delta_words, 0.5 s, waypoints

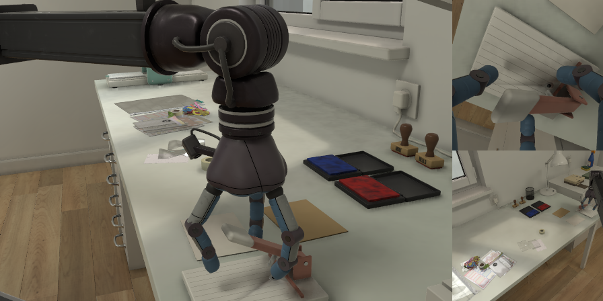R 18 292 490, 0 100 0, 96 0 29, 70, tips 0 -44 147, 37 21 146, -37 21 146. Camera 345, -1 32 95, 100 3 0

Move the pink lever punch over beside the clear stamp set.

R down 4 close 15t500511499i492495500m508495500
